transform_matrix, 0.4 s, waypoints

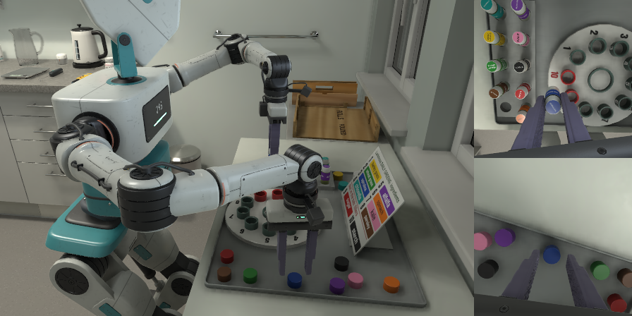R 518 -258 55, 0 0 -100, -99 -17 0, 46. L 446 120 152, -1 0 -100, 17 -98 0, 27. Base. Camera 490 -912 642, -13 89 -44, 99 14 -1
right matrix: 0.172 -0.985 0.000 0.518 -0.985 -0.172 0.001 -0.258 -0.001 0.000 -1.000 0.055; gripper: 0.046
left matrix: 0.985 0.174 -0.012 0.446 0.174 -0.985 0.002 0.120 -0.012 -0.004 -1.000 0.152; gripper: 0.027
base: 0.000 0.000 0.000

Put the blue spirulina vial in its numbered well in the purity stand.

right matrix: 0.172 -0.985 0.000 0.518 -0.985 -0.172 0.002 -0.258 -0.002 0.000 -1.000 0.055
left matrix: 0.985 0.174 -0.003 0.518 0.174 -0.985 -0.004 -0.006 -0.004 0.004 -1.000 0.123; gripper: 0.021
